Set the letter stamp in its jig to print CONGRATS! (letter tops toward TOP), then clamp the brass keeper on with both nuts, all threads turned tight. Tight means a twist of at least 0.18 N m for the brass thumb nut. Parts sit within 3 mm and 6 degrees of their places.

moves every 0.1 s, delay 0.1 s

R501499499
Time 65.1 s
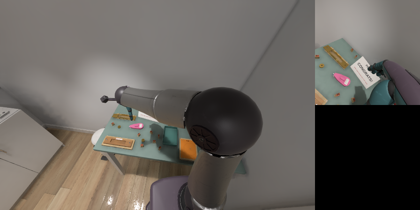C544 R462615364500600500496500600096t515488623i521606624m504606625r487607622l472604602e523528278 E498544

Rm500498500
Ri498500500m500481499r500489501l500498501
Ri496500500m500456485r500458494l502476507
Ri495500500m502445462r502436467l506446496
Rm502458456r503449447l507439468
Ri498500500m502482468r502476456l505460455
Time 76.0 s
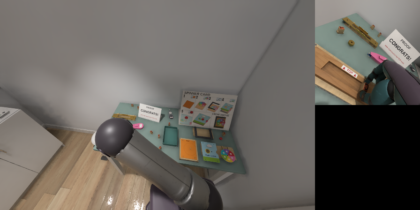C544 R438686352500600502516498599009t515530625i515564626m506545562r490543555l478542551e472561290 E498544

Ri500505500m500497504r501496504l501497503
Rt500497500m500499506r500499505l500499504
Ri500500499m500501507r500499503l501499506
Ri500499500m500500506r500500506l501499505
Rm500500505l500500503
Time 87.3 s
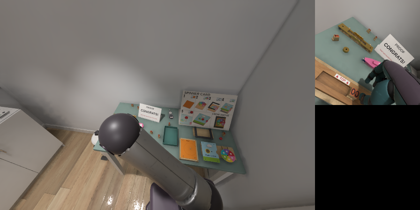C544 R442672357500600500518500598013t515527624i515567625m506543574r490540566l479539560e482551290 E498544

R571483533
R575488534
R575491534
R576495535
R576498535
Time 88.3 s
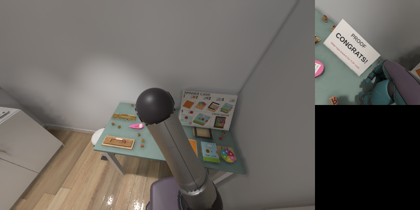C544 R501668385500600500519500598013t515527624i515567626m506543574r490540566l479539560e498546304 E498544

R559517527e504524534
R545519520e493527527
R527519512e481529519
R513518505e479527513
R505516502e480522508
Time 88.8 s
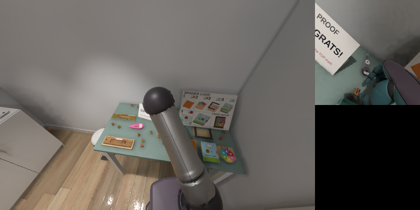C544 R524676396500600499520501598013t515527624i515567626m506543574r490540566l479539560e500555317 E498544

R502513499e484517505
R501508499e490511503
Re495505501
hold
hold
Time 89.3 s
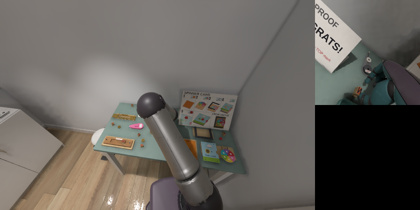C544 R525681396500600500520500598013t515527624i515567626m506543574r490540566l479539560e494562319 E498544

R501503499
R501506499
R501511500
R502513500501500500500
R502515499
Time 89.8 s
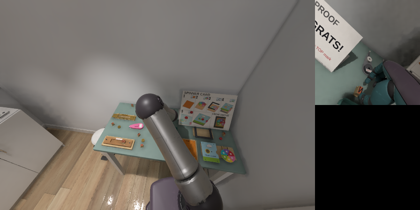C544 R525684396500600500520500598013t515527624i515567626m506543574r490540566l479539560e491566321 E498544

R502516499
R501514499
R501511499500501500500
R501506499
hold
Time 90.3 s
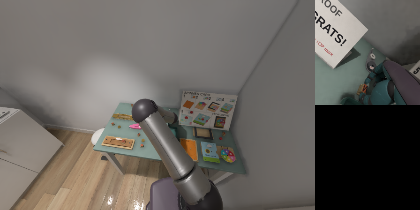C544 R525690396500600500520500598013t515527624i515567626m506543574r490540566l479539560e487572322 E498544

hold
hold
Rt500504500i500494500
hold
Rt500505500i501493500
Rt500502500i501495500
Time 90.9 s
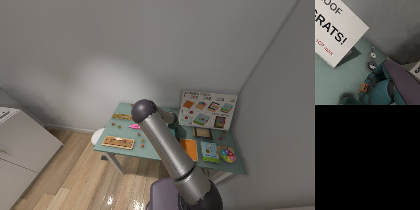C544 R525690396500600500520500598009t515529624i515563626m506543574r490540566l479539560e487573322 E498544

Rt500504499i501494498l500500499
Rt501508498i501491497m500500497r500501498l500500498
R501499499t501512496i501488495r500500497l500500497
R501493499i501489496m500500497r500500497
R501485499t501513496i502488496m500500497r500500497l501500497
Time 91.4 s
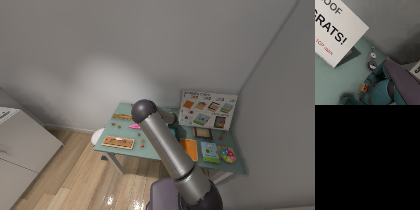C544 R525690396500600500520500598007t515530624i516560625m506544572r490540564l479540557e487572322 E498544

R500471499m500500497r500500497
R497461497t501512497m500500497r500500497l501501498
R487456493499500500500m500500497r500500497l500500498
R474458487498499501500
R457464480m500500497r500501497l500500498
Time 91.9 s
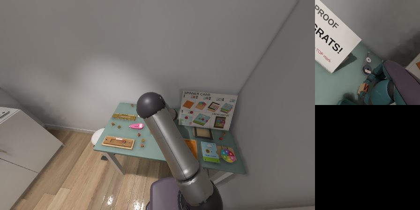C544 R523677395500600500521500598007t515530624i516560625m507544567r490540559l479540554e501554316 E498544

R443469475498498501500e544461477
R433476469497498500500m500500497l500501498e529473479
R430480467496498500500e518481483
R428484466495499501500m500501498r499501499l500501499
R427488465495499501500
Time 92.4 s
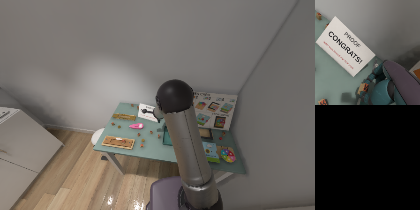C544 R497665384500600496518504598007t515530624i516560625m507544564r490541557l478541552e511542307 E498544

R426491466495499501500
R427494466496498501500i502489497r500502499
R426497466496498501500
R427500466496499501500
R426503466496499501500e473514501
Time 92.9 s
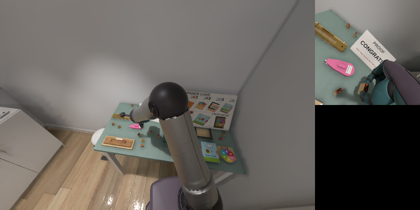C544 R465662370498599490516510598007t515531624i516561626m507545563r490543556l478541551e503543303 E498544

R428506466496499501500
R433511469496498501500
R441516472
R456524479497499501500
R472530486
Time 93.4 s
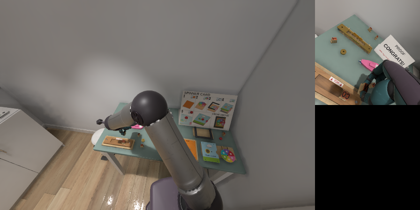C544 R436667357498599484515516598007t515531624i516561626m507545563r490543556l478541551e490551304 E498544

R487534494
R496534497
R500528499
R501521499
R501511499
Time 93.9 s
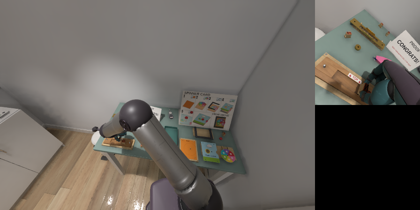C544 R431680354497598483514517597007t515531624i516561626m507545563r490543556l478541551e483560306 E498544

hold
R501500499t502512497i501488496l500501500
hold
hold
R503501500501502499500
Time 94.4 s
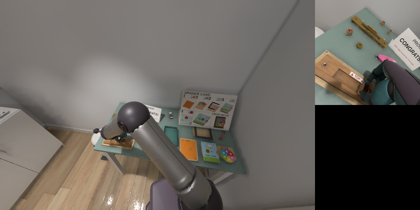C544 R431683354497598483514517597007t516531624i515561626m507545563r490543556l478542551e482560306 E498544

R504502500501504498500
R503504500
R502504500
R501503501e500504504
R502501501501500500500
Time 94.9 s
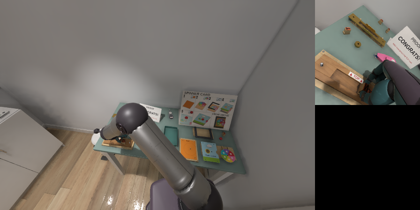C544 R432684354499599484518516597007t516531624i515561626m507545563r490543556l478542551e481562306 E498544

R501501500505500499500
R501502497510500499500
R501504495514500498500
R503504494514500498500
R503503495510500499500
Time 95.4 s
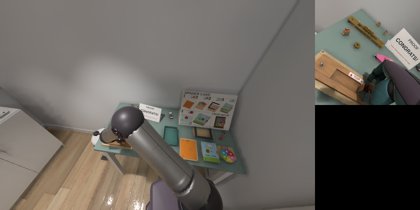C544 R431685354500600492518507598007t515530624i515560625m507545563r490543556l478542551e477562301 E498544

R502502497
R501501498502501500500
R501500499
hold
hold
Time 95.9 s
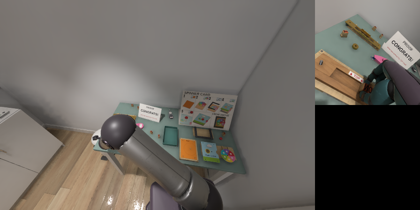C544 R432686354501600501519498598007t516530624i515560626m507545563r490543556l478542551e473563296 E498544

Rt501509498i501492498
Rt500503499i500497499
Rt500499500i500501500
Rt500497500i500503500
Rt500495500i499505500
Rt500494500i500507500m500499505r500498504l501498503
Rt500497500i500505500m500499504l500499503
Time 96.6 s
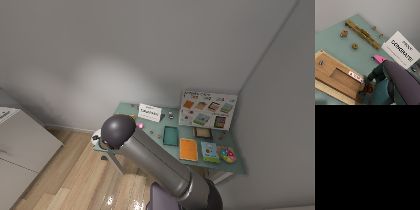C544 R432686354501600501519498598013t515526625i515565626m507545563r490543556l478542551e473563296 E498544

Rt499500500m500499508r500498507l500499504
Rt500501500m499500504r500500504l500499502
Rm499501504r500500504l501498504
Rm500500502r500500502
Rm500500502r500500502l501499503
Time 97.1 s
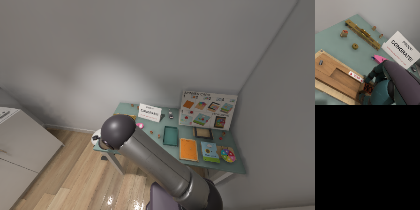C544 R432686354501600501519498598016t515525624i515569626m506544571r490541564l478539557e473563296 E498544

R501498499m500500502r500500502
R501492499m500500502l500500502
R501484499m500500502r500499501
R501471499
R501463499
R501463499
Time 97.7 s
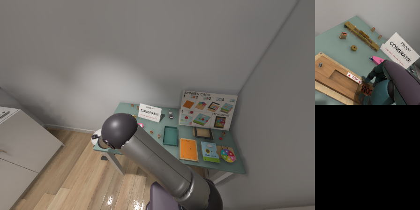C544 R432680354501600501519498598016t515525624i515569626m506544574r490540566l478539560e476558295 E498544

R501471499
R501483499
hold
R501497499
hold
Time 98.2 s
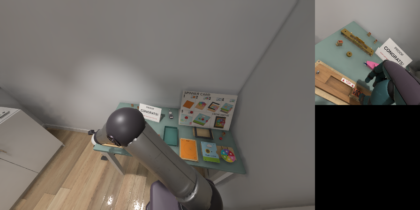C544 R432671354501600501519498598016t515525624i515569626m506544574r490540566l478539560e480554294 E498544

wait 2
B500501501
B502507506
B506519516
B510534529
B513546539
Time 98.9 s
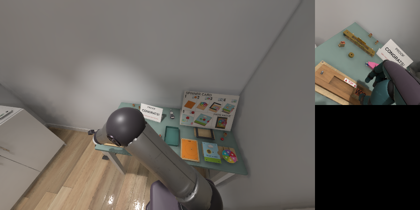C544 R431671354501600501519498598016t515525624i515569626m506544574r490540566l478539560e478554294 E498544

B514554545
B515558548
B515557548
B514551544
B511541536
